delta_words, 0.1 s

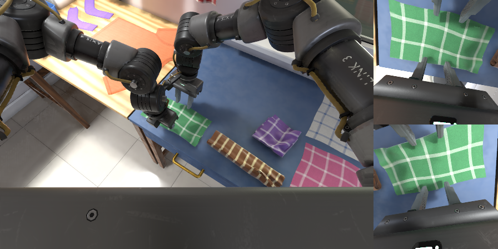R -12 591 412, -10 98 -16, -84 0 54, 42. L -76 591 323, 11 98 18, 84 0 -55, 42. Base. Head 0 62. Camera 1409, 0 88 47, 100 0 0

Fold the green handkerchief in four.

R left 3 down 11 near 1 ccw 1 open 1 L right 6 down 11 away 2 tipaway 0 open 1 B500500500 E499500
